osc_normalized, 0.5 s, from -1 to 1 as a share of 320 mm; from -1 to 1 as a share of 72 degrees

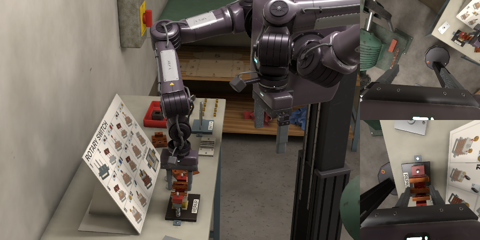R 404 27 87, 0 0 -100, 92 -39 0, 49. L 285 387 446, 0 0 -100, 0 -100 0, 110. Base. Camera 767 1374 1068, -23 -85 -47, -96 27 -2

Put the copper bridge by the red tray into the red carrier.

[0.000, -0.001, -0.019, 0.000, 0.000, 0.000, 0.19, 0.000, 0.000, 0.000, 0.000, 0.000, 0.000, -1.00, 0.000, 0.000, 0.000]
